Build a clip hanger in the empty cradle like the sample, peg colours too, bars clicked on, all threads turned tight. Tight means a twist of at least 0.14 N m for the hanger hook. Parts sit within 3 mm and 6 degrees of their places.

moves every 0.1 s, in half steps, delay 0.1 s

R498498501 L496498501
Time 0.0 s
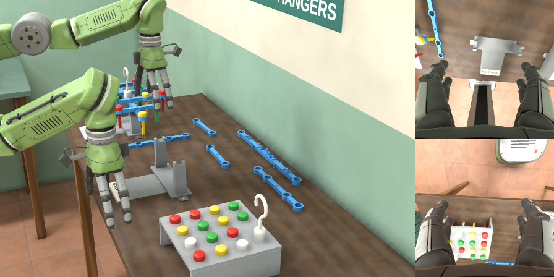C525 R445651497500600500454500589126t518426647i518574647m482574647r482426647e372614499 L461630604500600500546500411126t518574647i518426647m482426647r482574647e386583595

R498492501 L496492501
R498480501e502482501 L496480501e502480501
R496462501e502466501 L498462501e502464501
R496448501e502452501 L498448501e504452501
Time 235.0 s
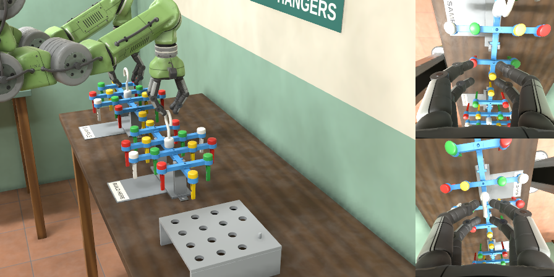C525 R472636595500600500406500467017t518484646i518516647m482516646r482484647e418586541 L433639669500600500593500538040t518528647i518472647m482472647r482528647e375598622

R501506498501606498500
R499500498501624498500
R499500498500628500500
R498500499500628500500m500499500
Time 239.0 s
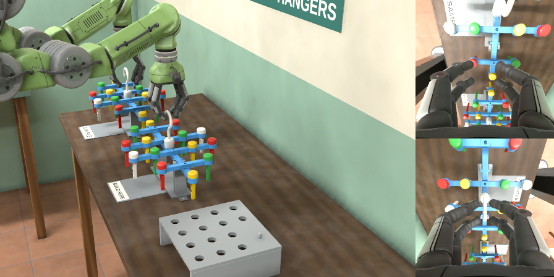C525 R472638595500600500409500459017t518484647i518516647m482516646r482484647e418587541 L433639669500600500593500538040t518528647i518472647m482472647r482528647e375598622

R499502498500574500500
R499502498500612500500
R499502498500624500500
R499500498500628500500
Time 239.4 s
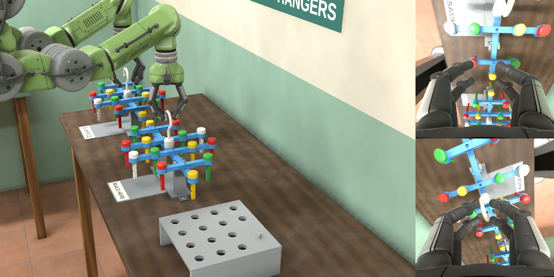C525 R472639595500600500400500501017t518483647i518516647m482517646r482484647e418590541 L433639669500600500593500538040t518528647i518472647m482472647r482528647e375598622

R499500498500626500500
R499500498500628500500m500499500
R499500498500628500500
R499500498500628500500
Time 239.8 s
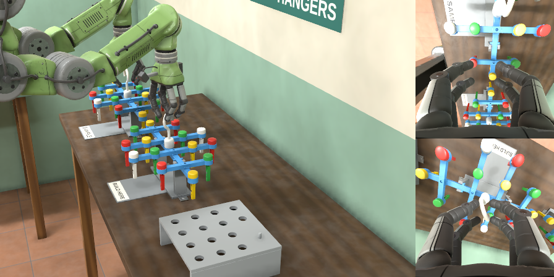C525 R472639595500600500438500579017t518483647i518516647m482517646r482484647e419595542 L433639669500600500593500538040t518528647i518472647m482472647r482528647e375598622

R499500498500626500500
R499500498500626500500m500498500
R499500498500626500500
R499498498500626500500
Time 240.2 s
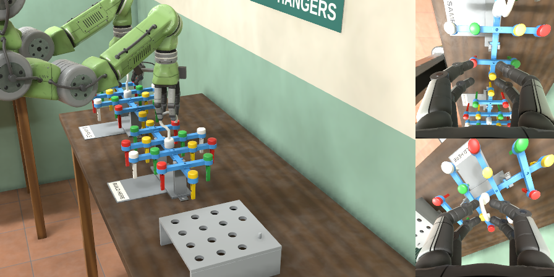C525 R472639595500600500523500597017t518483647i518516647m482518647r482484647e420600543 L433639669500600500593500538040t518528647i518472647m482472647r482528647e375598622

R499500498500628500500
R499500498500626500500m500498500
R499500498500626500500m500497499
R499498498500576500500
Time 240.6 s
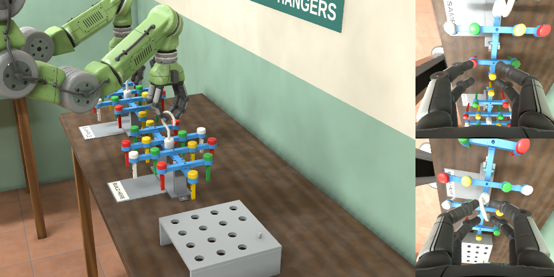C525 R472639595500600500590500543017t518483647i518516647m482517647r482484647e421604544 L433639669500600500593500538040t518528647i518472647m482472647r482528647e375598622

R499496498500488500500
R499488498501436498500t500501499
R499472498501442498500m500499500
R499468498500444500500m500501500
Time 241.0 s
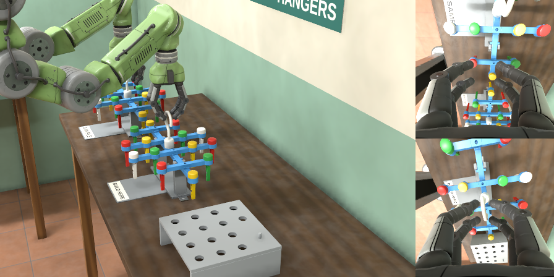C525 R472638595500600500594500533016t518484647i518516647m482515646r482484647e421603544 L433639669500600500593500538040t518528647i518472647m482472647r482528647e375598622

R499476498500420500500t500499500
R499490498500394500500t500499501
R499496498500382500500m500501500
R499500498500380500500
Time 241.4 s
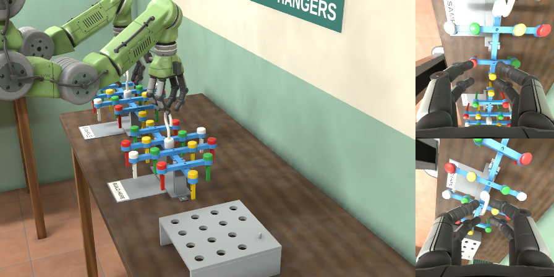C525 R472634595500600500564500577017t518483646i518516647m482516646r482484647e421597543 L433639669500600500593500538040t518528647i518472647m482472647r482528647e375598622

R499500498500380500500
R499500498500380500500
R499498498500382500500
R499498498500382500500
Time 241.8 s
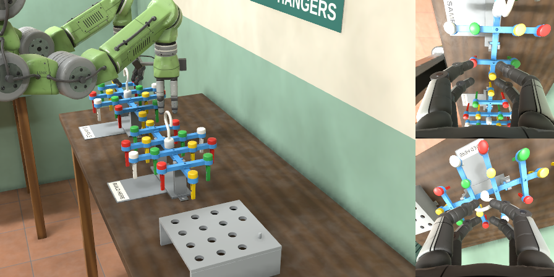C525 R472634595500600500485500599017t518483647i518516647m482516646r482484647e420594543 L433639669500600500593500538040t518528647i518472647m482472647r482528647e375598622

R499498498500382500500
R499500498500380500500
R499500498500380500500
R499498498500380500500
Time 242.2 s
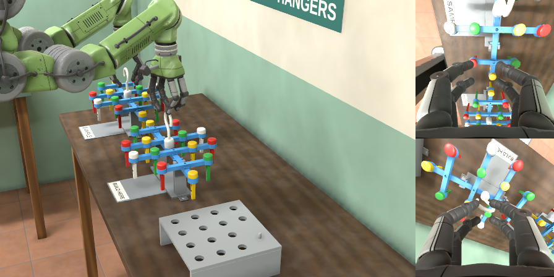C525 R472634595500600500416500555017t518483647i518516647m482516646r482484647e419590542 L433639669500600500593500538040t518528647i518472647m482472647r482528647e375598622

R499498498500380500500
R497508497500398500500
R497526497502426501500
R499530498t500506500i500495500m500496500r500505500
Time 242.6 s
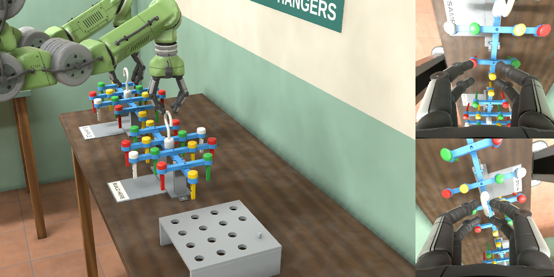C525 R472634595500600500403500477017t518483647i518516647m482516646r482484647e419586541 L433639669500600500593500538040t518528647i518472647m482472647r482528647e375598622

R499520498501504498500
R499508498501546498500t500506500i500495500m500496500r500505500
R499504498500588500500t500506500i500495500m500496500r500505500
R499502498500616500500t500501500i500495500m500501500r500505500
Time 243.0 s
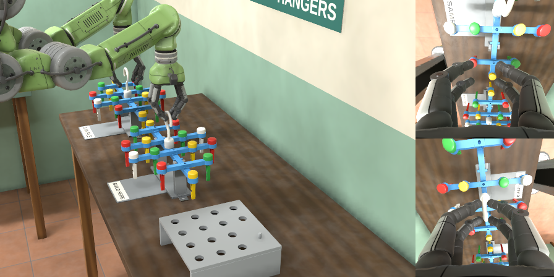C525 R472639595500600500403500475008t518488647i518512647m482514647r482488647e418589541 L433639669500600500593500538040t518528647i518472647m482472647r482528647e375598622

R499500498500624500500i500499500m500501500r500505500
R498500499500626500500t500504499i500497499m500498499r500502499
R498500499500626500500t500513495i500487494m500484494r500512494
R498500499500626500500t500521490i500476487m500472487r500522487
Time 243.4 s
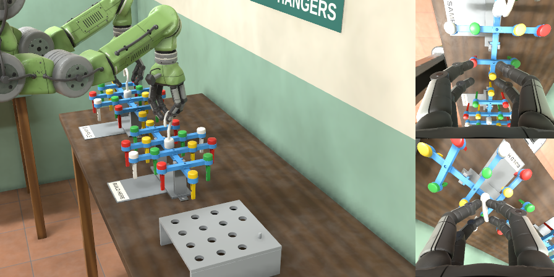C525 R472639595500600500416500555006t518488648i518510647m482515647r482492647e419593541 L433639669500600500593500538040t518528647i518472647m482472647r482528647e375598622

R499500498500626500500t500525486i500468480m500467481r500530481
R499500498500626500500m500469482
R499500498500626500500t500523487
R499498498500626500500r500529482
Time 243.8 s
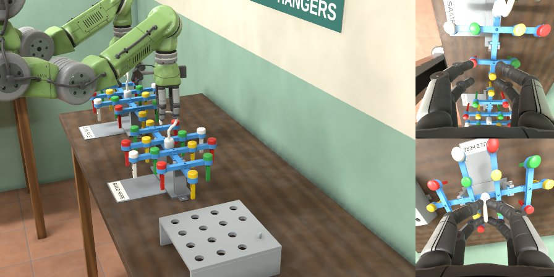C525 R472639595500600500490500600002t519492647i518509646m482511646r482493646e420598542 L433639669500600500593500538040t518528647i518472647m482472647r482528647e375598622

R499498498500626500500
R501498498501620498500
R501498498501608498500
R499498498500590500500
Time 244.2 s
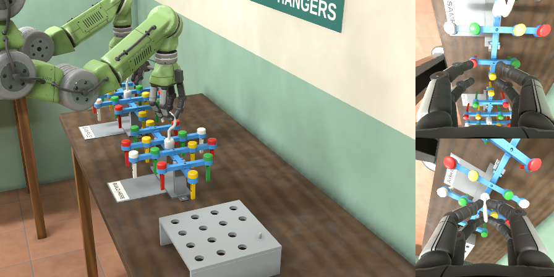C525 R472639595500600500570500572002t519492647i518509646m482511646r482493646e421602543 L433639669500600500593500538040t518528647i518472647m482472647r482528647e375598622

R499498496500572500500
R499500496500556500500
R499498496501540498500
R499498496500524500500i500470482r500526483
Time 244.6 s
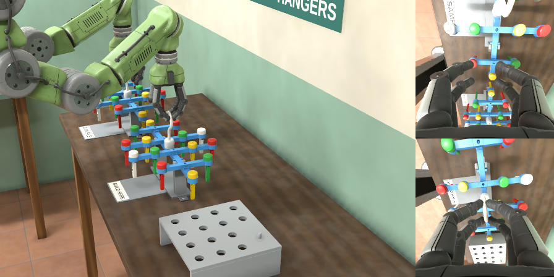C525 R472639595500600500597500526002t518491647i518508646m482512646r482495646e421605544 L433639669500600500593500538040t518528647i518472647m482472647r482528647e375598622

R499500496500512500500i500472483r500524485
hold
hold
Rt501520490i500480489m500473487r500518490
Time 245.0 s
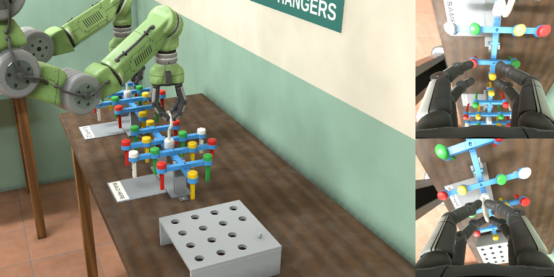C525 R472639595500600500599500516002t518489647i518507646m482514647r482496645e421605544 L433639669500600500593500538040t518528647i518472647m482472647r482528647e375598622

R499498496t500507497i500493497m500490497r500506497
Rt500499500i500501500m500500501r500499500
Rt500499500i500501500m500501500
R499498496t500499500i500502500m500502500r500499500
Rt500499499i500502499m500502499r500498499
Rt500495499i500507499m500505499r500493499
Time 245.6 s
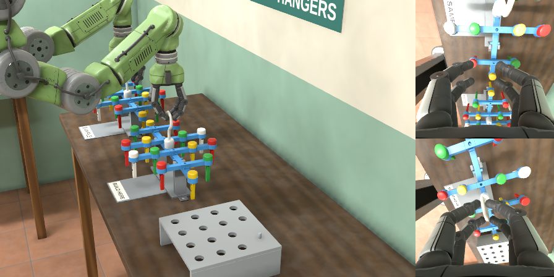C525 R472639595500600500599500515007t518486648i518509646m482517647r482494646e421604544 L433639669500600500593500538040t518528647i518472647m482472647r482528647e375598622

R499496498t500490499i500512500m500510499r500485500
R499490498i500512501m500508500r500485501
R499482498t501495500m500504500
R499472498t501499500m500499500r500495501
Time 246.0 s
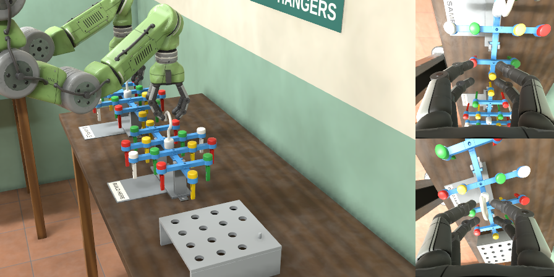C525 R472638595500600500599500515027t518477647i518520646m482525646r482480646e421604544 L433639669500600500593500538040t518528647i518472647m482472647r482528647e375598622

R497466495t500498500i500505500m500501500r500495501
R505472476t500496500i500506500m500503500r500494500
R511488455500496500500r500495500
R515498442500480500500
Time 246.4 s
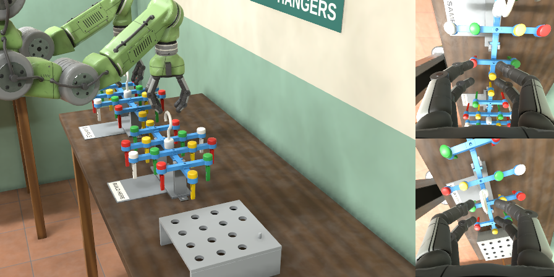C525 R473633592500600500599500515036t518474647i518526646m482526647r482474646e421598543 L433639669500600500593500538040t518528647i518472647m482472647r482528647e375598622

R515502442500458500500
R512502449500434500500
R510502459500418500500
R509502463500412500500
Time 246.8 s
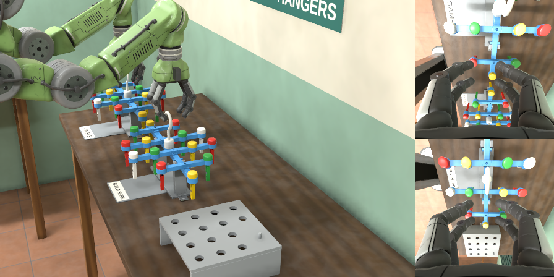C525 R476633582500600501588500548039t518472647i518528646m482528647r482473646e420598537 L433639669500600500593500538040t518528647i518472647m482472647r482528647e375598622

R509502461500410500500
R511504453500410500500
R514504446500410500500
R516504438500410500500
